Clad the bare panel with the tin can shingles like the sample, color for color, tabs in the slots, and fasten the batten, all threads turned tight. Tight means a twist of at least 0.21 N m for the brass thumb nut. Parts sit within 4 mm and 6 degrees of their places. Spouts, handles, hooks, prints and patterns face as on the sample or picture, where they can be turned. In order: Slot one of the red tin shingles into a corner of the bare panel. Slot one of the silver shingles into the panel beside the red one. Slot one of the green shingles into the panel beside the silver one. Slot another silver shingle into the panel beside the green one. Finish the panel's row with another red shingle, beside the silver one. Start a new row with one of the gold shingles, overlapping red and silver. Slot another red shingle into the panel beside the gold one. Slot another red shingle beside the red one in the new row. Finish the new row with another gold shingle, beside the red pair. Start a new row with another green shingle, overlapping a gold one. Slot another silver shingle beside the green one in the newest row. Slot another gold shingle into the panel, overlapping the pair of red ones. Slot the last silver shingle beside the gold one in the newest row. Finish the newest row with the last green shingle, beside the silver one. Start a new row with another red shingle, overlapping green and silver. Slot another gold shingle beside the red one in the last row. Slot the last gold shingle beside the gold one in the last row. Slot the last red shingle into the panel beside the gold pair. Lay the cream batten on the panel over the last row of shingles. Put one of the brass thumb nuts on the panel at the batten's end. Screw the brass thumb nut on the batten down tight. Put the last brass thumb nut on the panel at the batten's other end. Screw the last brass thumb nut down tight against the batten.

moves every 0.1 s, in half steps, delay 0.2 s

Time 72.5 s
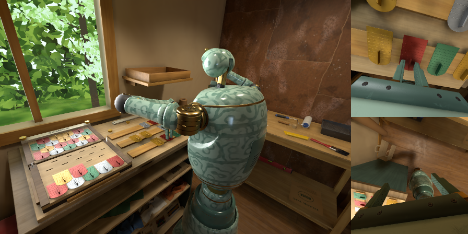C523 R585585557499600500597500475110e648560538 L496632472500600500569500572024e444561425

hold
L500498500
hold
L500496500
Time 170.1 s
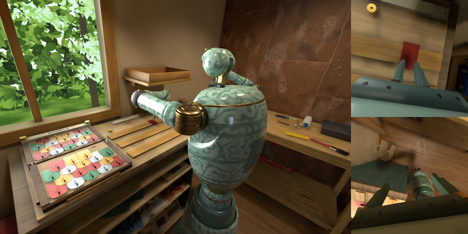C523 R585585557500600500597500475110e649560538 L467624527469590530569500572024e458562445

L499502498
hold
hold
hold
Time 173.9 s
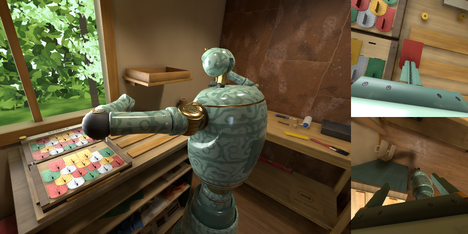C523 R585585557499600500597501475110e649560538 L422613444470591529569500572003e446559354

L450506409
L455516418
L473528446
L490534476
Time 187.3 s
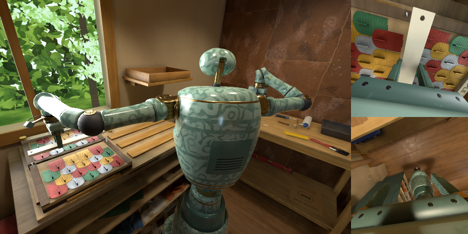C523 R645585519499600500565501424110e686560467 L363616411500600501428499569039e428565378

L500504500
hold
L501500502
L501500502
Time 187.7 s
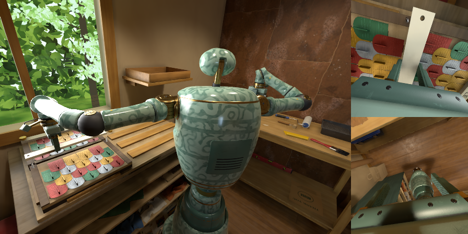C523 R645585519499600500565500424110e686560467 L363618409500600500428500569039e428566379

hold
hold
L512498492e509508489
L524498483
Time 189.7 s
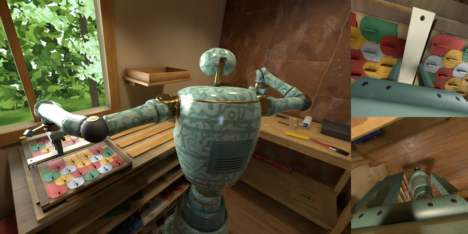C523 R645585519499600500565500424110e686560467 L369621405500600500427500569039e433569373

hold
L500506500
L501516502
L501518502500500500500
L500516500
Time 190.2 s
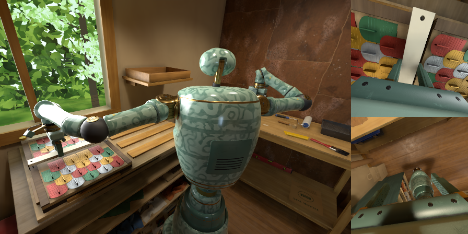C523 R645585519499600500565500424110e686560467 L369623405500600500427500569039e433570373

L500514500500500500500
L500508500
hold
hold
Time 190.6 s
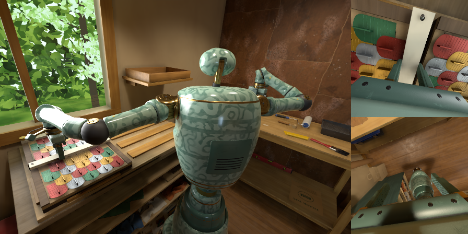C523 R645585519499600500565500424110e686560467 L369626405500600500427500569039e433571373

hold
L501500502498500501517
hold
L500500500
hold
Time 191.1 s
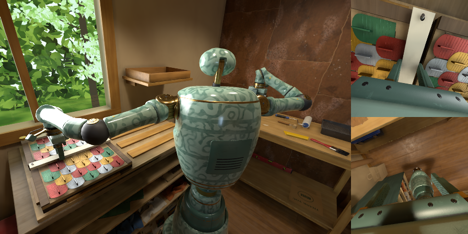C523 R645585519499600500565500424110e686560467 L369627406499600499427500569056e433571373

L501492497
L500478500e500498500
L506466511503508501494
L512460528504522501500
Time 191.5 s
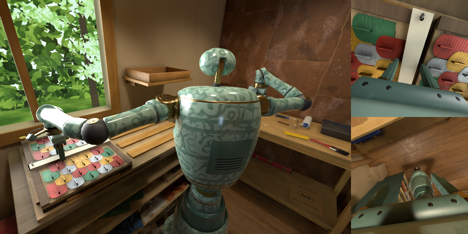C523 R645585519499600500565500424110e686560467 L369625405499600499427501569056e433570373

L522468552505538502500
L533486578508558506500
L540498592509570508500e499512503
L543502595509572508500
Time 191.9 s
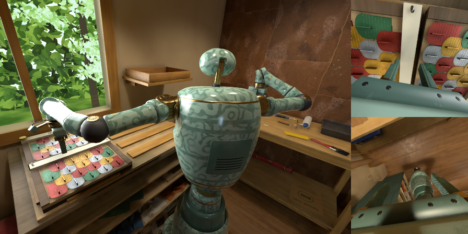C523 R645585519499600500565500424110e686560467 L372618414497600503445496583050e433568372

L543502595510572509500
L541500596508572512500
L542500598506572513500e484510520
L544500597507572514500
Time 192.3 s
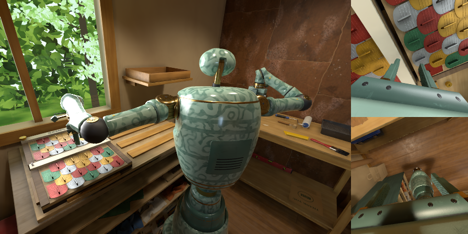C523 R645585519499600500565500424110e686560467 L381618435493599511497489599050e431569375

L542500598508572516500
L541500596506572517500
L543500595505570520500e473496539
L543500595503570522500e472500543
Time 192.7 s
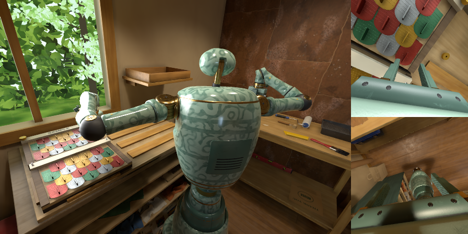C523 R645585519499600500565500424110e686560467 L391618456489597520551488585050e426569381

L540502594505560520500
L540506594506544517500
L540510594509526514500
L542514593511510509500
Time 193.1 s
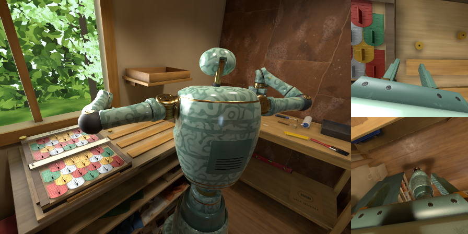C523 R645585519499600500565500424110e686559467 L400619478485595528586498551050e420568393

L542518593512502504500
L540522594512500504500
L537522591512498504500
L539522588512498504500
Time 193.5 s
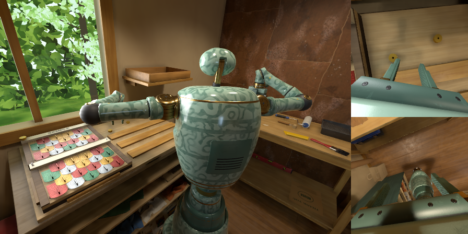C523 R645585519499600500565500424110e686559467 L409622499482591536590501543050e414565409

L532518576512500504500
L523514556510500503500
L513510532
L504506511503498501500
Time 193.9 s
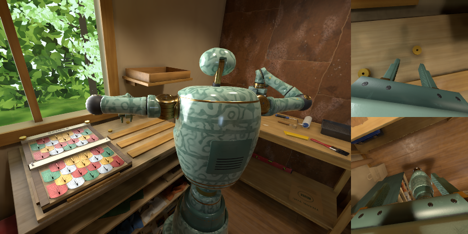C523 R645585519499600500565500424110e686559467 L417627517479588543590500543050e413563425

L501504502
hold
hold
L499500498
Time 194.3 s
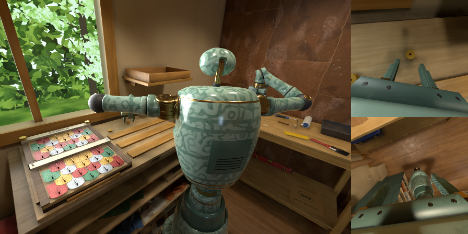C523 R645585519499600500565500424110e686559467 L418628519478587545590500544050e413563427

hold
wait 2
L490506514
L482514527
L484522529
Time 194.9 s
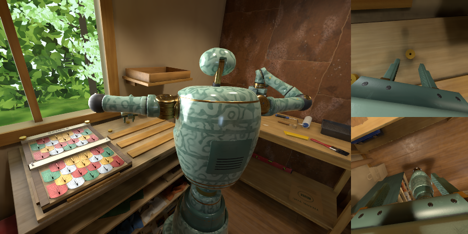C523 R645585519499600500565500424110e686559467 L417629521478587545590500544050e413563428

L489524523
L492518513502500499500e501498516
L496512506502500499460e501498508
L499504503500500500460e501496508
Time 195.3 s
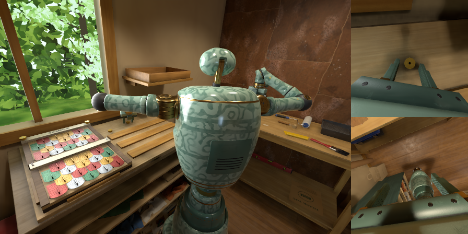C523 R645585519499600500565500424110e686560467 L414634526478587545590500544050e413563434

L500502500500500500461e501500502
hold
L499498496500498500500
L499484492500486494500
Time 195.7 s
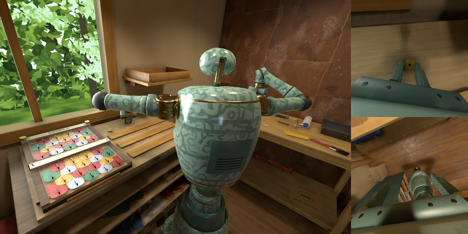C523 R645585519499600500565500424110e686559467 L414634526478586545590499544028e413563434

L500470481502472489500
L500466449499452484500
L499470416492434482500
L498474401490426482500
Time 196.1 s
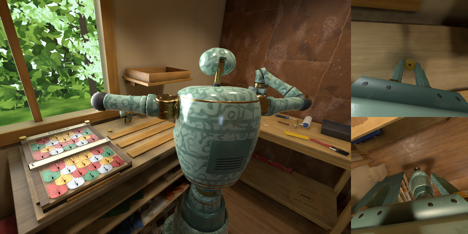C523 R645585519499600500565500424110e686559467 L414629521476588540578493562028e413563430

L498476395489422485500
L498476395490422491500
L498476395492422496500
L499476392494422500500
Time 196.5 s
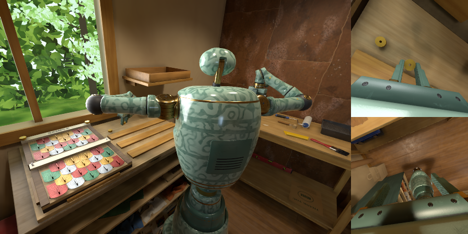C523 R645585519499600500565500424110e686559467 L414624498470593519530491595028e413563418

L499476392493422504500e510512454
L499476392494420508500e511516458
L500478394494424513500e507508458
Re500498500 L500480394490440514500e511492458
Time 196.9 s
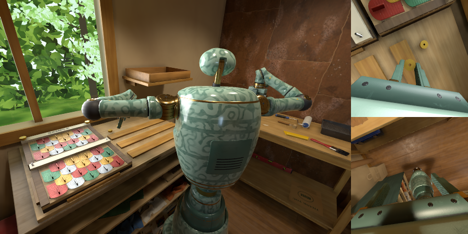C523 R645585519499600500565500424110e686560467 L414619475464593495472494596028e415566407

Re500500500 L499482399486458513500e512476460
L499486422484476510500e511468469
L500490449485492505500e506472481
L500498475491498503500e502482495
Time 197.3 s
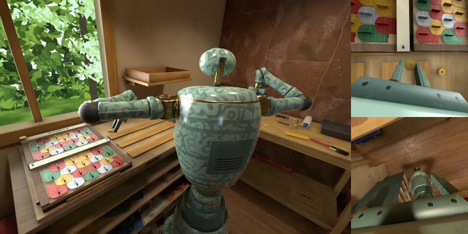C523 R645585519499600500565500424110e686560467 L414615454460588475442497581028e417562398

L499506492e500492500
L499506498e500496500
L500504500e499496504
L500502500e500494500
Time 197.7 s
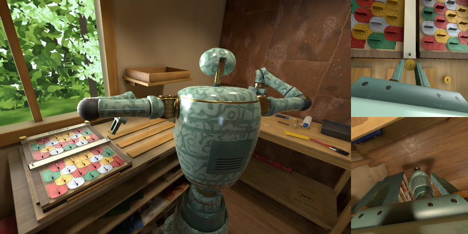C523 R645585519499600500565500424110e686560467 L414616451459587471441499581028e418559398

Le500494500
hold
hold
hold
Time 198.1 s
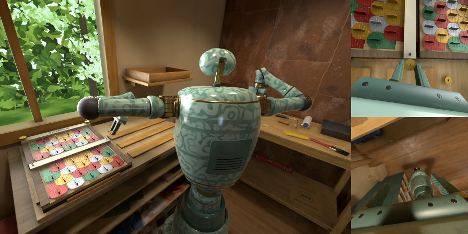C523 R645585519499600500565500424110e686560467 L413616451459587471441499581028e418558398

hold
L487500487
L475500477e512482475
L472500474e514474472
L475498477500500500500e513478477
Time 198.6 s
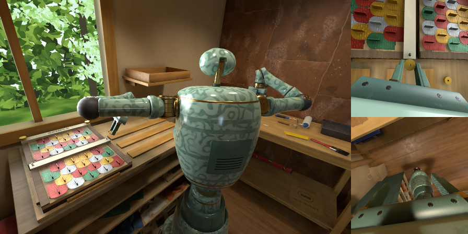C523 R645585519499600500565500424110e686560467 L412617449459587471441499581028e419557395

L485500486e508484487
Le502492499
hold
L500500500
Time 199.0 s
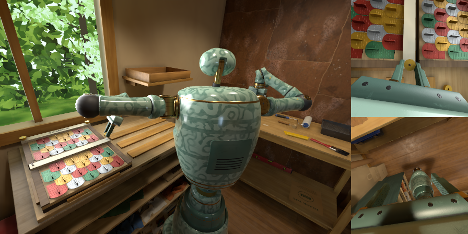C523 R645585519499600500565500424110e686560467 L407617445459587471441499581028e421553392

hold
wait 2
L502504499
L502508499e499494504
L499510498e499492504
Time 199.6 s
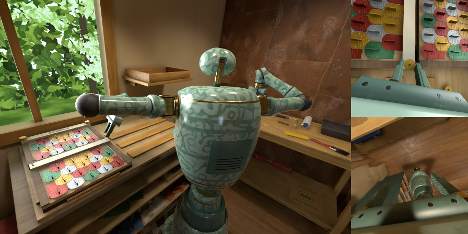C523 R645585519499600500565500424110e686560467 L407617445459587471441499581028e421553392

L499510498e499494504
L500510500
L500510500
L500498500
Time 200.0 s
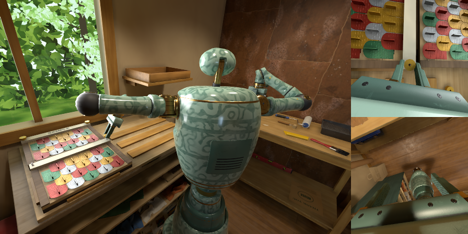C523 R645585519499600500565500424110e686560467 L407619445459586471441499581028e420552393

hold
hold
hold
hold
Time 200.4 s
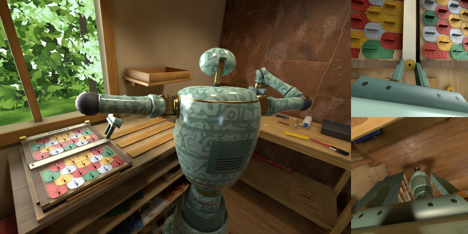C523 R645585519499600500565500424110e686560467 L407619445459587471441499581028e420552393

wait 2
L502502499
hold
L502504499
L502504499
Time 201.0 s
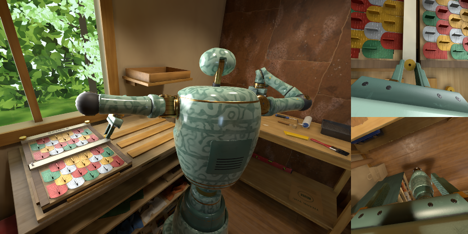C523 R645585519499600500565500424110e686560467 L407620445459586471441499581028e420552393

L502504499
L502504499
hold
L502502499
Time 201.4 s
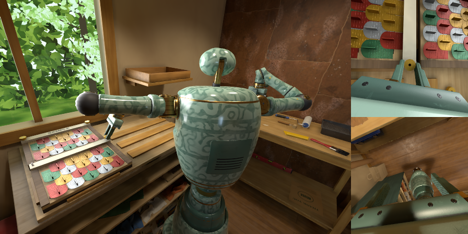C523 R645585519499600500565500424110e686560467 L407621445459586471441499581028e420552393

L502502499
L502502499
hold
L502502499
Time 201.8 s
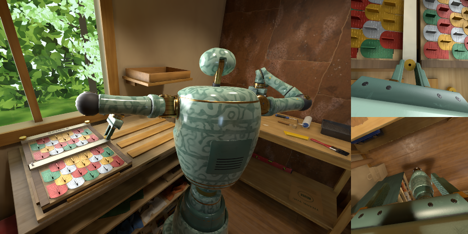C523 R645585519499600500565500424110e686560467 L407621445459586471441499581028e420552393

L502502499
L502502499
hold
L502502499
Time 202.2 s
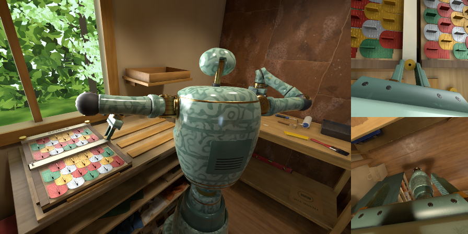C523 R645585519499600500565500424110e686560467 L407622445459586471441499581028e420552393

L502504499
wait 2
L500504500
hold
L500504500499502498500
hold
L499504498
L500504500
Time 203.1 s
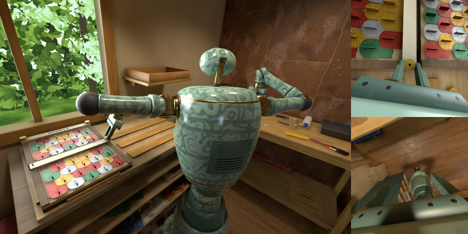C523 R645585519499600500565500424110e686560467 L407622445459586471442500581028e420552394

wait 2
L501504497
L499504498
hold
L497504499
hold
L496504501
L499506503
hold
L499504503
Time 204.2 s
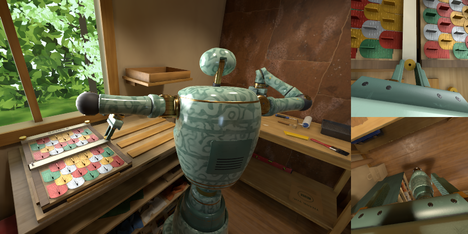C523 R645585519499600500565501424110e686560467 L407622445459586471442500581028e420552394

hold
L503504503
L503504501
hold
L504504499
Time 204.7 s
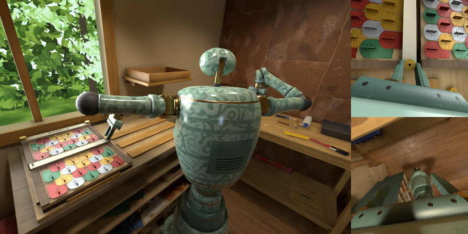C523 R645585519499600500565500424110e686560467 L407622445459586471442500581028e420552394

hold
L504504499
L503504497
L502504495
hold
L501504496
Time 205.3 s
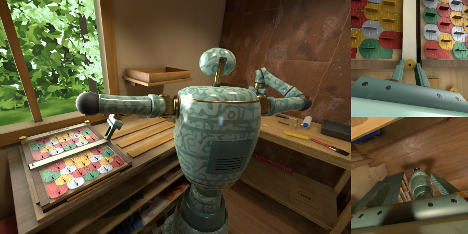C523 R645585519499600500565500424110e686560467 L407622445458586471442499582028e420552393

L498504494
hold
L496504495
L494504496
L493506498
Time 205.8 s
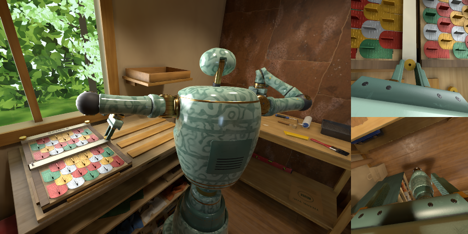C523 R645585519499600500565500424110e686560467 L407622445459586471442500582028e420552393

hold
L491504499500500500500
L492506501
L492506503
L493506504
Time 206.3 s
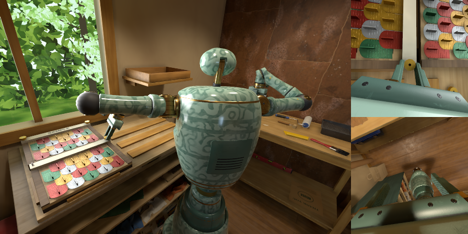C523 R645585519499600500565501424110e686560467 L407622445459587471442500581028e420552393

hold
L494504506
L496504508
L498506507
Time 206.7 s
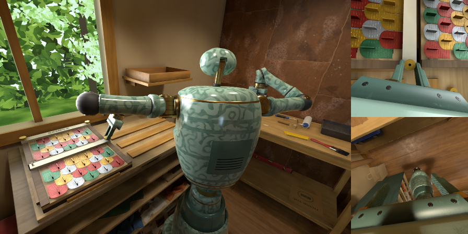C523 R645585519499600500565501424110e686560467 L407622445459586470441500581028e420552394

L500504506
L501504504502500499500
L501504502502498499500
L501504497
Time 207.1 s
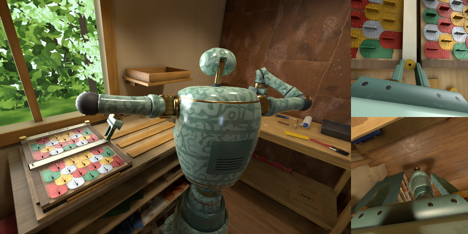C523 R645585519499600500565501424110e686560467 L407622445459586470441500581028e420552394

L501504496502498499500
L501504496
L499504496
hold
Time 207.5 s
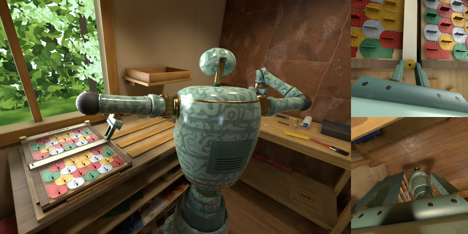C523 R645585519499600500565500424110e686560467 L407622445459586470440499580028e420552394

hold
L500504494
L502504493
L501504491499500498500
L502506489
hold
L503504484
L501504489
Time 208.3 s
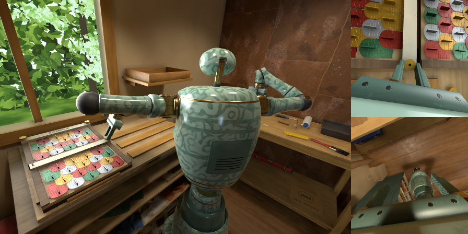C523 R645585519499600500565500424110e686560467 L407622445459587471441499581028e420552393

L498506494498498501500
L497504497498500501500
L498502501499502498500
L496498501500504500500
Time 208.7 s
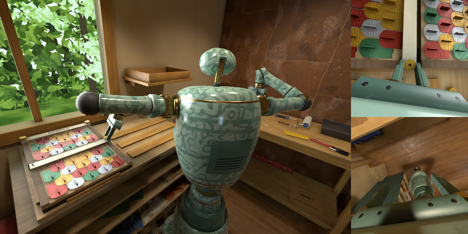C523 R645585519499600500565500424110e686560467 L407622445458586471441498581028e420552393

L497500503
hold
L499504503500500500500
hold
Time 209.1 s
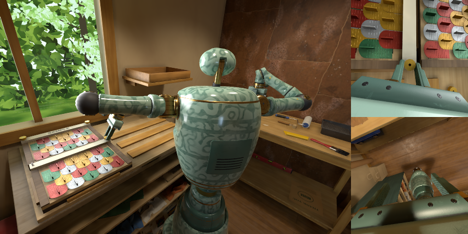C523 R645585519499600500565501424110e686560467 L407622445458586472442499582028e420552393

L499506503500498500500
L498506501
L498504501
hold
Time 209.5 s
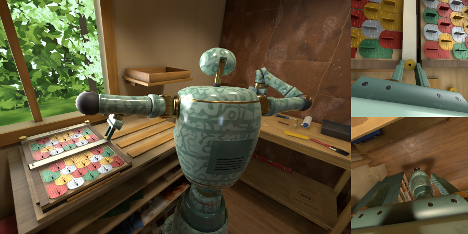C523 R645585519499600500565501424110e686560467 L407622445458586471441499581028e420552394

L496504499
L495504498
L493504498
L490504497
L490506495
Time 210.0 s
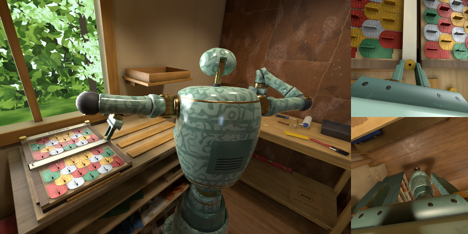C523 R645585519499600500565501424110e686560467 L407622445459586471441499581028e420552393

L487506494
L484506495
L486506496
L490506497
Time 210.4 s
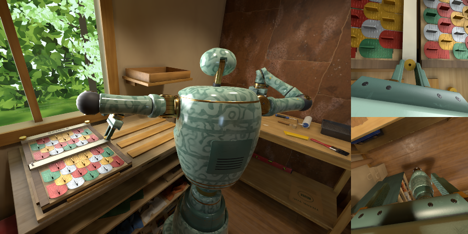C523 R646585519499600500565501424110e686560467 L407622445459587472441499581028e420552393

L495506498499498503500
L499506498
L502506499500498500500
L504506499
